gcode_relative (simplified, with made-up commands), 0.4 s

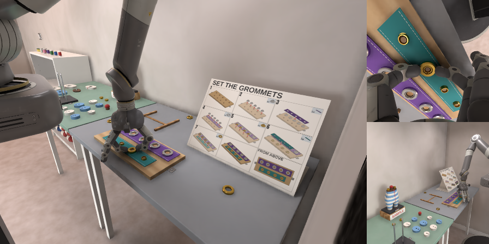R 368 57 24, 1 -1 -100, -87 50 -2, 27, tips 0 -26 157, 30 98 175, 0 24 159, -30 106 171. Camera 108 -553 435, 59 70 -41, 77 -64 1

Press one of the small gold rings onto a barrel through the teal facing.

G91 G1 X0.6 Y-0.2 Z7.7 A0.0 B0.0 C0.0 S12.0
M100 (index) 0.0 -2.4 0.6
M100 (ring) 0.0 1.1 -0.9
